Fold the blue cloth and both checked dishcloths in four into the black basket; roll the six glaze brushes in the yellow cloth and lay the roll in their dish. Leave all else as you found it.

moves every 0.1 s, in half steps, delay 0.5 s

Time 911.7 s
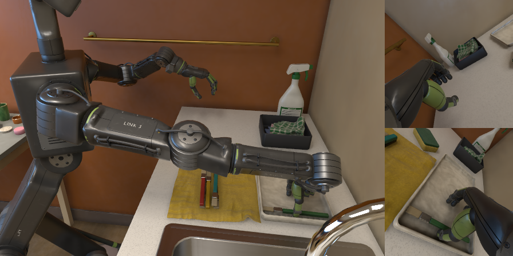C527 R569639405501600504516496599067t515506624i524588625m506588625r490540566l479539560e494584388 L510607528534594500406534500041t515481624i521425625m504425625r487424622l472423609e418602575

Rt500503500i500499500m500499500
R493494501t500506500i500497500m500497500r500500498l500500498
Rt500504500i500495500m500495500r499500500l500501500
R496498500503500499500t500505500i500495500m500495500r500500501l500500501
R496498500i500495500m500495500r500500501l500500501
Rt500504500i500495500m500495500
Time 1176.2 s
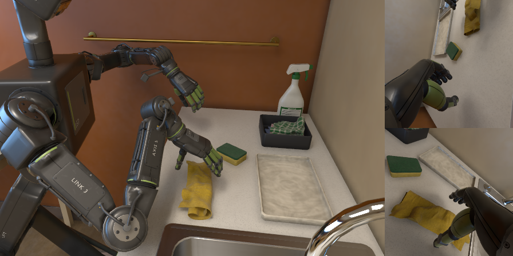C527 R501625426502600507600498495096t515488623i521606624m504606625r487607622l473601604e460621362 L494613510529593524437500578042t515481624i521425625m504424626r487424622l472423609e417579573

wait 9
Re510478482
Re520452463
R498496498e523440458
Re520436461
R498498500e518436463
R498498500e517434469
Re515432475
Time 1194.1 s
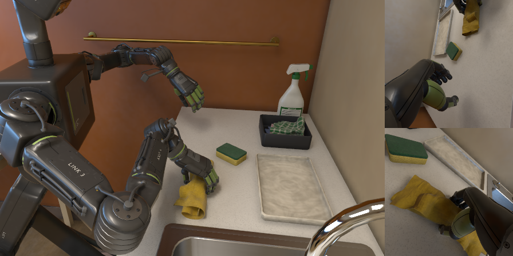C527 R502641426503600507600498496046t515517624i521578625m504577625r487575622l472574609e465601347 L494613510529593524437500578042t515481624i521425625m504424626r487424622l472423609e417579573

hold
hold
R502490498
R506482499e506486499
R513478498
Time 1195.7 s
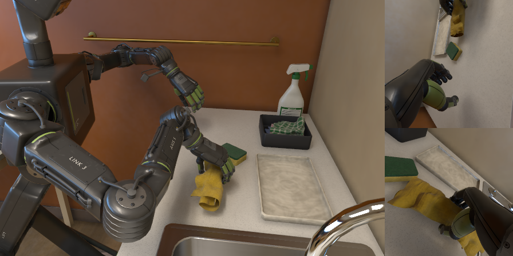C527 R514632426503600507600498496045t515517624i521578625m504577625r487575622l472574609e468595349 L494613510529593524437500578042t515481624i521425625m504424626r487424622l472423609e417579573

R560498504t500504500i500496500m500497500r500496500l500496500
R560498504i500496500m500497500r500496500
R561498502t500503500i500497500m500497500r500497500l500497500
R559498500t500504500i500497500m500496500r500496500l500497500
R555500499t500504499i500497500l500497500
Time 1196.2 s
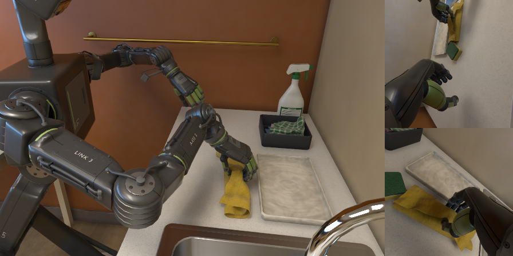C527 R532630427503600507600498496028t515529623i521571624m504574624r487572622l472574609e472593355 L494613510529593524437500578042t515481624i521425625m504424626r487424622l472423609e417579573

R551500498t499497502i500499501m500497501r500496500l500496500
R531498498i500498501m500497501
Rm500496501e505492507
Rt500499500i500499500m500499500r500497500l500497500
R496498497t501506498i500497499m500499499r500496500l500496500
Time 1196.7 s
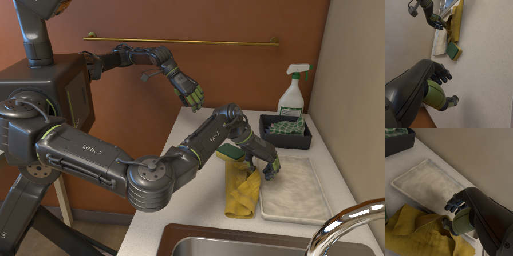C527 R549630429503600507600498496018t516534622i521565624m504569624r487566622l472569609e476591365 L494613510529593524437500578042t515481624i521425625m504424626r487424622l472423609e416579574

Rt500501500i500499500m500498500r500501500l500501500
R498498498t500499501
hold
hold
hold
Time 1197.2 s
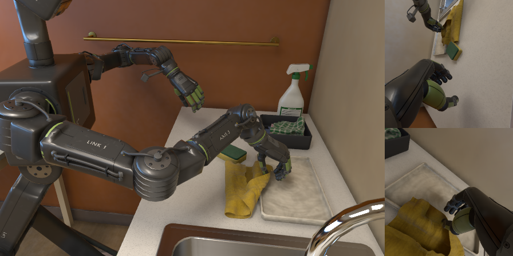C527 R557630429503600507600497496017t515531624i521563625m504564626r487562622l472565609e478590369 L494613510529593524437500578042t515481624i521425625m504424626r487424622l472423609e416579574

R485492501t500490500i500510500m500510500r500510500l501510500
R473488503t500479500i500521500m500517500r500520500l500517501
R467488501500502500500l500515500
R469490502m500511500r500511499l501509499
R469492502l500505499
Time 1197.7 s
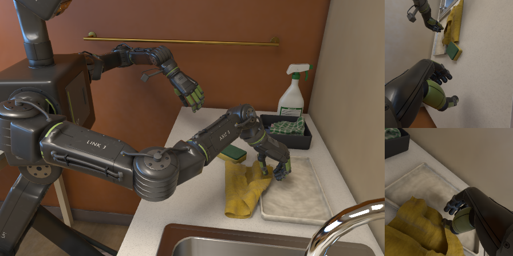C527 R557630429503600507600497496015t515532625i521562625m504562626r487563622l472565609e478590369 L494613510529593524437500578042t515481624i521425625m504424626r487424622l472423609e416579574

R469492504500502500500r500501500l500503500
R469494504t500490500i500510500m500511500r500510500l500508499
R469496502
R467498501
R465498503l500502500
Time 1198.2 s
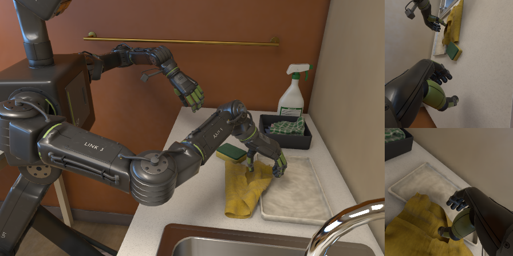C527 R550628430504600507600497495055t515511625i521582625m504581626r487583622l473583609e477590366 L494613510529593524437500578042t515481624i521425625m504424626r487424622l472423609e416579574

R465500503l500502500
R465500503l500502499e496498489
R465502501
R467502501l500502499
R471506502
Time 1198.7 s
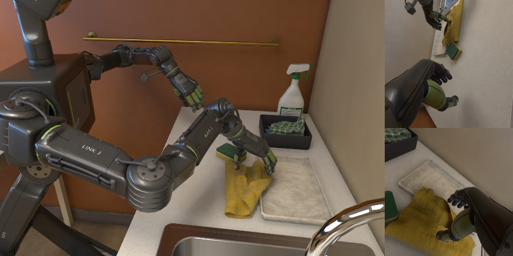C527 R541627431504600507600497494075t515502625i521592626m504592626r487593621l473592608e476591363 L494613510529593524437500578042t515481624i521425625m504424626r487424622l472423609e416579574

R475506501
R482510500498500500500
R488516500
R490524500
R492528498
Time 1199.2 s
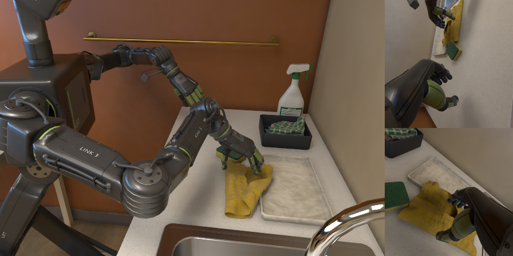C527 R532628432504600507600497494076t515501625i521592625m504592626r487593621l473591609e474592360 L494613510529593524437500578042t515481624i521425625m504424626r487424622l472423609e416579573

R495518497
hold
hold
hold
R500500500
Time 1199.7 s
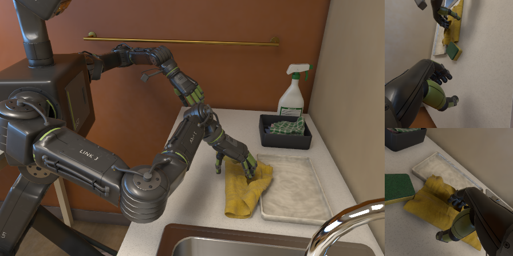C527 R529634433504600506600497494076t515501625i521592625m504592626r487593621l473591608e473595359 L494613510529593524437500578042t515481624i521425625m504424626r487424622l472423609e416579573

R500506500
R498510500
R498508500
R498508498
R498510498
R498508498
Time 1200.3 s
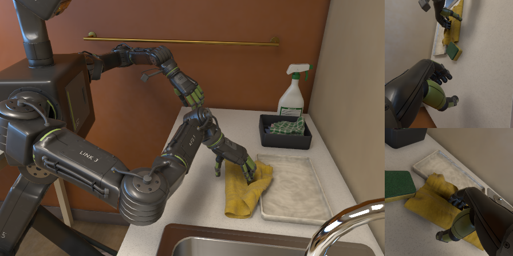C527 R529636433504600506600497494076t515501625i521592625m504592626r487593621l473591608e473596359 L494613510529593524437500578042t515481624i521425625m504424626r487424622l472423609e417579573

R498506498
R498506498
R496506497
hold
R498502498
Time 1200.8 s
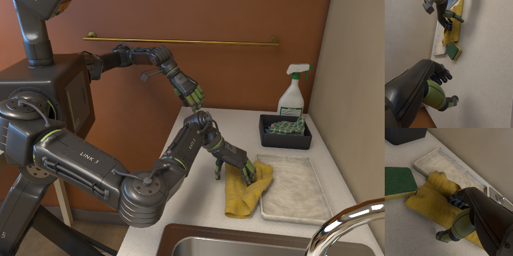C527 R529639433504600506600497494076t515501625i521592625m504592626r487593621l473591608e472598360 L494613510529593524437500578042t515481624i521425625m504424626r487424622l472423609e417579573

hold
hold
hold
R496496497502500498500t500502500i500499500r500494500l499498501
Rt500506500i500497500m500498499
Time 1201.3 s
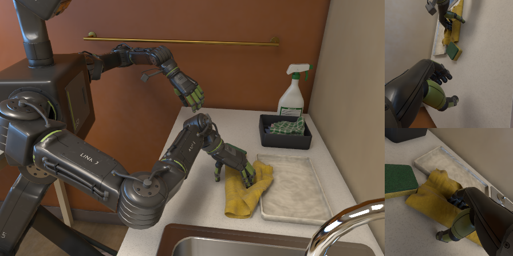C527 R529640433504600506600497494076t515501625i521592625m504592626r487593621l473591608e472599360 L494613510529593524437500578042t515481624i521425625m504424626r487424622l472423609e417579573

R496498497t500501500i500500499m500500499r500496500l499499500
R496498499t500503500i500498500m500498500r500497500l500499500
Rt500499500i500499500m500499500r501500500l500501500
Rt500504500i500497500m500498500r500497500l500500499
Rt500508500i500495500m500497500
Rt500502499i500497500m500496500r500499500l500502499
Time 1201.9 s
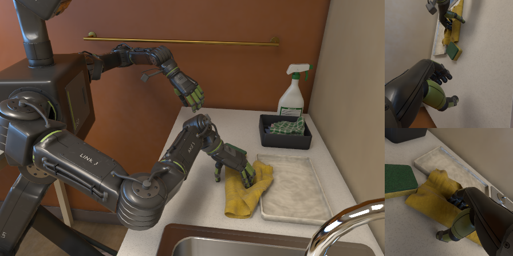C527 R529641433504600507600496494073t515503625i521591625m504592625r487589621l473589609e472599359 L494613510529593524437500578042t515481624i521425625m504424626r487424622l472423609e417579573

Rt500502500i500497500m500498500r500496500l499500499
Ri500497500m500496500r500499500l499503499
R496498499t500504500m500499500r500496500l499500499
Rt500502500i500497500m500496500r500499500l499504498
R496498497t500503500i500497500m500499500r500496500l499499498
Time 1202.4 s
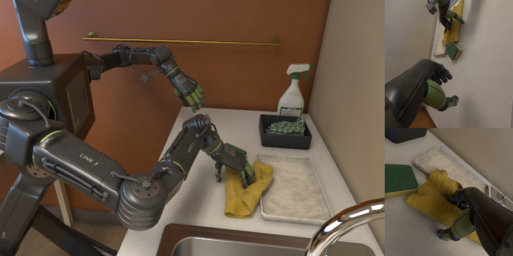C527 R528641433504600507600496494065t515508625i521588625m504589625r487586621l473584610e472599359 L494613510529593524437500578042t515481624i521425625m504424626r487424622l472423609e417579573

R496498497t500506500i500495500m500498500r500495500l499499498
R496498497t500501500i500499500l499500498
R496498497t500505500i500497500m500498500r500496500l500499499
Rt501508499i500495500m500496500r500497500l500497500
hold
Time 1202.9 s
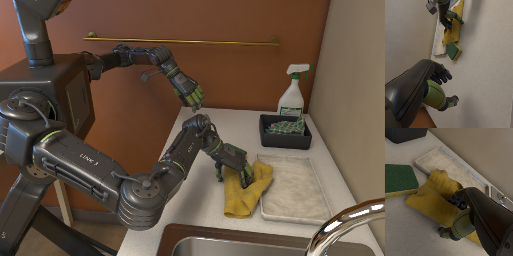C527 R528641433504600507600496494058t515511624i521584625m504585625r487583621l474581611e472599359 L494613510529593524437500578042t515481624i521425625m504424626r487424622l472423609e416579573

Rt500507499i500495500m500496500r500497500l500497500
Rt500507499i500494500r500496500l500497500
Rt500508499
Rm500498500r500496500
Rt500506500
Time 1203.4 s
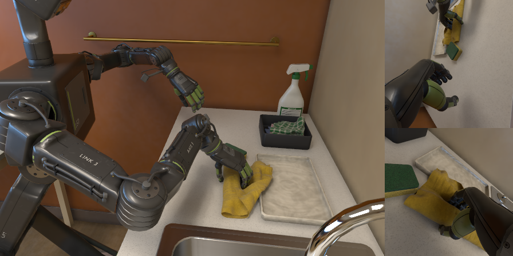C527 R528641433504600507600496494049t515517624i521579625m504582625r487578622l473579609e472599359 L494613510529593524437500578042t515481624i521425625m504424626r487424622l472423609e416579573

Rl500499500
Rt500507499i500494499
Rm500498500l500499500
Ri500494500l500499500
R493502496
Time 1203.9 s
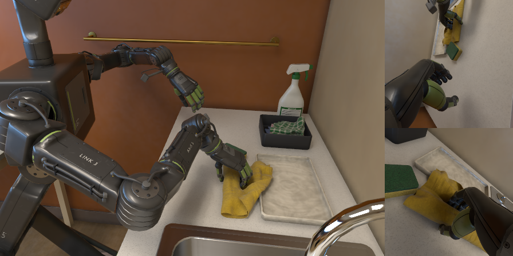C527 R528640433505600507600496494046t515518624i521579626m504579625r487575622l473576609e472599359 L494613510529593524437500578042t515481624i521425625m504424626r487424622l472423609e417579573

R489502494
R487502491i500493499
R486502489
R482504488
R480504490t500507499m500497499l500499500e496496489
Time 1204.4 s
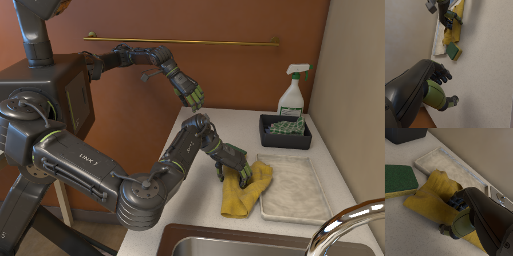C527 R528640433505600507600496494045t515518624i521579625m504578625r487575622l472574609e472599359 L494613510529593524437500578042t515481624i521425625m504424626r487424622l472423609e417579573

R477504491
R477502493
R475504495
R472504496
R472504496
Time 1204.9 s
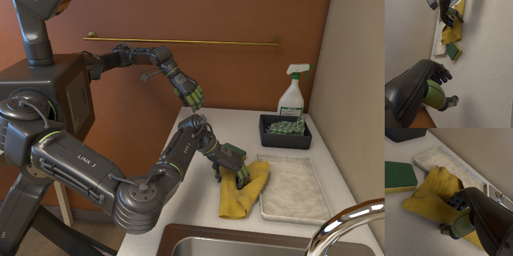C527 R525640431505600507600495494043t515519624i521576625m504578625r487575622l472574609e470599356 L494613510529593524437500578042t515481624i521425625m504424626r487424622l472423609e417579573

R474504499
R474504499i500496500
R473504501
R473504501
R473504501i500496500l500499500
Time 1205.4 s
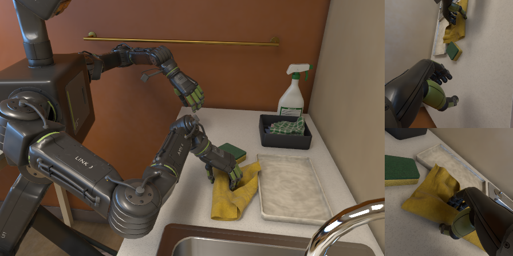C527 R519640430505600507600495494042t515519624i521576625m504578625r487575622l472573609e469599354 L494613510529593524437500578042t515481624i521425625m504424626r487424622l472423609e417579573

R475504501
R478506499
R480506500t500504500i500497500m500497500
R482506500
R484506501t500503500
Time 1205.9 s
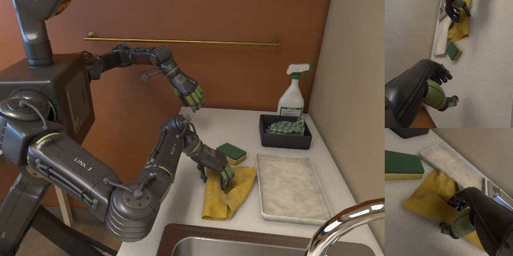C527 R513640431505600507600495494041t515521624i521575625m504578625r487574622l472573609e468600353 L494613510529593524437500578042t515481624i521425625m504424626r487424622l472423609e417579573

R486506499t500502500l500499500
Ri500498500
Rt500502500
Rt500501500m500498500
hold
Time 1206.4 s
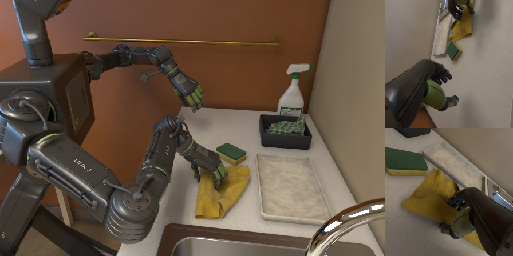C527 R509640431505600508600495494040t515521624i521575626m504578625r487574622l472572609e468601353 L494613510529593524437500578042t515481624i521425625m504424626r487424622l472423609e417579573

hold
R494502499499500504500i500499500
R494498499499500506500t500498500i500502500m500501500r500503500l500505500
R496496499t500495500i500505500m500502500r500506500l500509500
R496494497t500494500i500505500m500503500r500507500l500510500
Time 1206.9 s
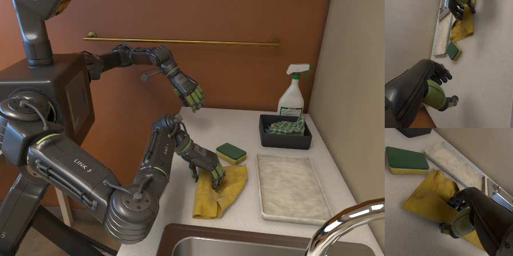C527 R507640431505600507600495494041t515520625i521575626m504577625r487574622l472572609e468601353 L494613510529593524437500578042t515481624i521425625m504424626r487424622l472423609e417579573

R498490498t500493500i500507500m500505500r500506500l501507500
R498484498r500504500l500505500e506486499
R498480500t500496500r500503500l500504500
R498476498
R498472498
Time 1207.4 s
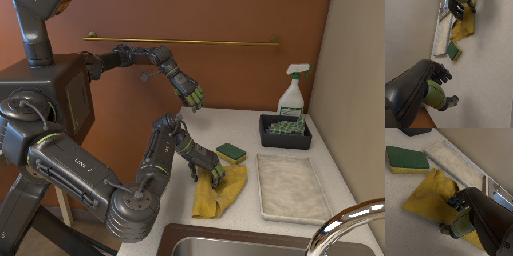C527 R507639432503600507600497494044t515518625i521576626m504578625r487577622l472576609e468601353 L494613510529593524437500578042t515481624i521425625m504424626r487424622l472423609e417579573

R498470498
R498482500
hold
R498498498
hold
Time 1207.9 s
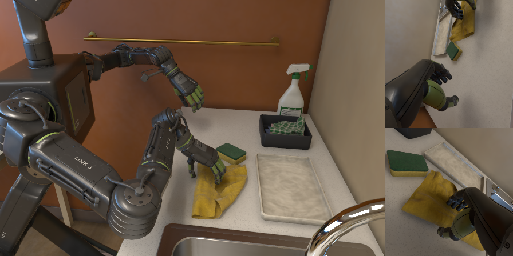C527 R507636431503600507600498494057t515510625i521583626m504583625r487583622l472586609e469598353 L494613510529593524437500578042t515481624i521425625m504424626r487424622l472423609e417579573

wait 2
R503490496498488500500
R505482495496476499500
R507480493496474499500
R506482493496474499500
R506484493496474499500
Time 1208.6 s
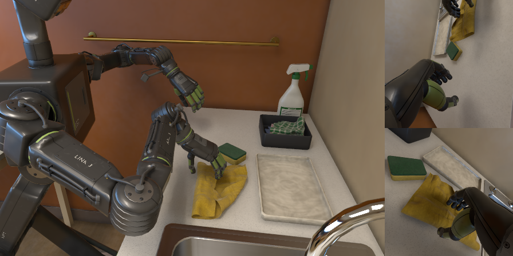C527 R507632431503600507600498494058t515510625i521583626m504583625r487584622l472586609e470597354 L494613510529593524437500578042t515481624i521425625m504424626r487424622l472423609e417579573

R506484493496474499500
R506484493496474499500
R506486493496474499500
R505490495496472499500
R505492495496474499500
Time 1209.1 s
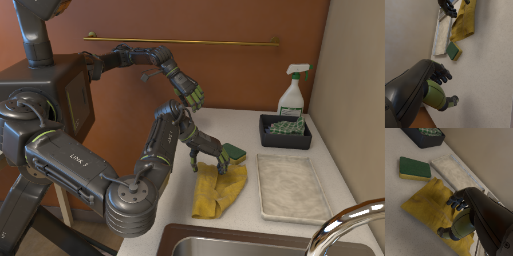C527 R508628431502600504599497513058t515510625i521583626m504583625r487584622l472586609e469594350 L494613510529593524437500578042t515481624i521425625m504424626r487424622l472423609e417579573

R505494495496474499500e495486487
R503496495496474497500
R503498495498474498500
R503500495498474498500
R503498495496474497500
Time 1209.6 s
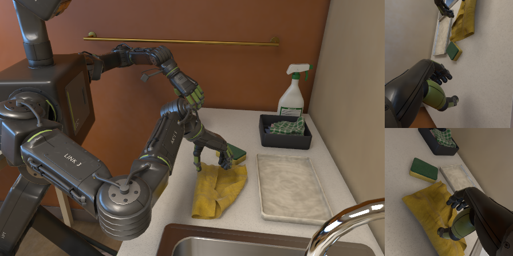C527 R511625429502600500592498540058t515510625i521583626m504583625r487584622l472586609e467590346 L494613510529593524437500578042t515481624i521425625m504424626r487424622l472423609e417579573

R503498495496474497500
R503498495498474498500
R503498495498474498500
R503498495496474497500
R503498495497474495500
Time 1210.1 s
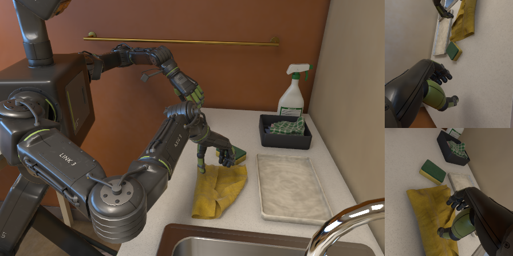C527 R512625428504600497579498562058t515510625i521583626m504583625r487584622l472586609e466588342 L494613510529593524437500578042t515481624i521425625m504424626r487424622l472423609e417579573

R503498495497474495500
R503498495496474497500
R503498495498474498500
R501498496498472498500
R501500496496472497500
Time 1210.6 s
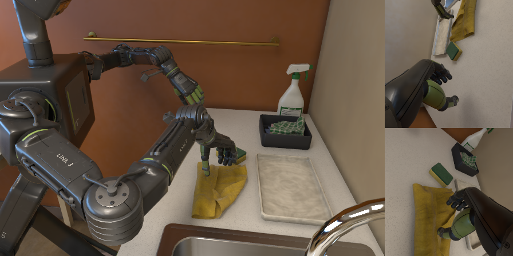C527 R514625427508600496561499580058t515510625i521583626m504583625r487584622l472586609e465587340 L494613510529593524437500578042t515481624i521425625m504424626r487424622l472423609e417579573

R501498496496476497500
R500498498498486498500
hold
hold
hold
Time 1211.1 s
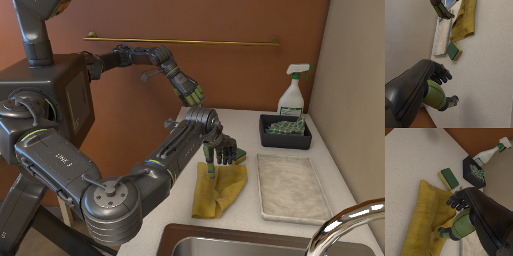C527 R515625426512599496538499592058t515510625i521583626m504583625r487584622l472586609e464587340 L494613510529593524437500578042t515481624i521425625m504424626r487424622l472423609e417579573

R501498504502498498500t500488500i500512500m500512500r500512500l501507498
R504498511503496496500t500478498i500523498m500522500r500523500l500515494
R505498513505496495500i500519498m500520500
R507500514505496495500l500509496
R505500513505498495500
R505498513506498493500i500501500l500502499
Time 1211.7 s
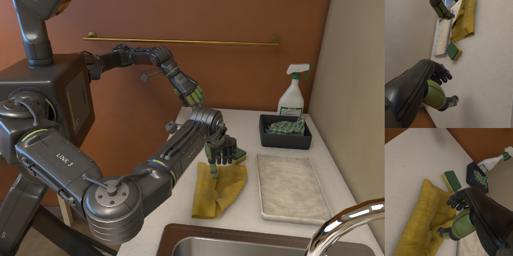C527 R516625426514599496530500595059t515510625i521584626m504584625r487584622l472587609e465587341 L494613510529593524437500578042t515481624i521425625m504424626r487424622l472423609e417579573

R506498511504496493500l500502499
R506500511503496495500
R505500513505496495500
R505500513505496495500e503502505
R504500511505498495500e503502505
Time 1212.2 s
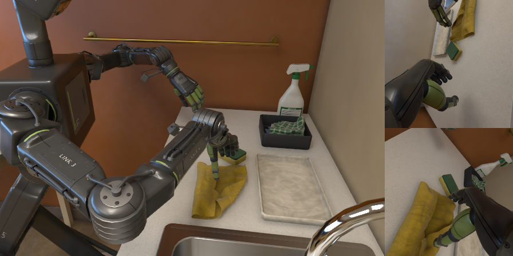C527 R518625430518598501526494596096t515488623i521605624m504606625r487606622l472603603e466589342 L494613510529593524437500578042t515481624i521425625m504424626r487424622l472423609e417579573

R504500511505498495500e502502502
R504502511504500493500e501506504
R504504511504500493500
R504508511506500493500
R504510511506502493500
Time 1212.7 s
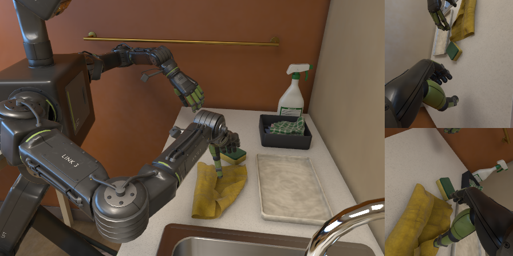C527 R520625434523597505523490597096t515488623i521606624m504606625r487606622l472605602e466590344 L494613510529593524437500578042t515481624i521425625m504424626r487424622l472423609e417579573

R502510511503502495500
R502510511503500495500
R501506506
hold
hold
